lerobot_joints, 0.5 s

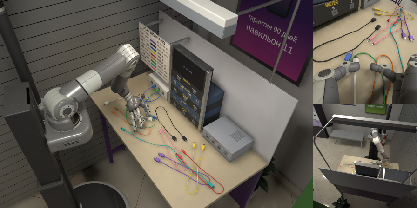R joints -19 74 30 103 109 -89 93, 520 195 35, 46 -56 -69, -67 -73 14, 24, tips 0 -25 158, 30 123 159, 0 23 160, -30 123 158. Torso joints 952. Camera 146 -994 1338, 25 68 -69, 94 -35 0
{"j1.pos": -19.5, "j2.pos": 73.8, "j3.pos": 30.5, "j4.pos": 102.7, "j5.pos": 109.5, "j6.pos": -88.7, "j7.pos": 93.4, "grip.pos": 16, "thumb_x.pos": 0.0, "thumb_y.pos": -24.6, "thumb_z.pos": 157.9, "index_x.pos": 30.3, "index_y.pos": 122.6, "index_z.pos": 159.0, "middle_x.pos": 0.0, "middle_y.pos": 22.8, "middle_z.pos": 160.4, "ring_x.pos": -30.3, "ring_y.pos": 123.2, "ring_z.pos": 158.4, "t1.pos": 952.1}

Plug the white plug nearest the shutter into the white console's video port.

{"j1.pos": -19.1, "j2.pos": 69.0, "j3.pos": 32.2, "j4.pos": 110.6, "j5.pos": 104.6, "j6.pos": -88.8, "j7.pos": 92.7, "grip.pos": 16, "thumb_x.pos": 0.0, "thumb_y.pos": -24.5, "thumb_z.pos": 157.7, "index_x.pos": 30.3, "index_y.pos": 124.9, "index_z.pos": 156.7, "middle_x.pos": 0.0, "middle_y.pos": 22.3, "middle_z.pos": 160.6, "ring_x.pos": -30.3, "ring_y.pos": 124.4, "ring_z.pos": 157.3, "t1.pos": 953.6}
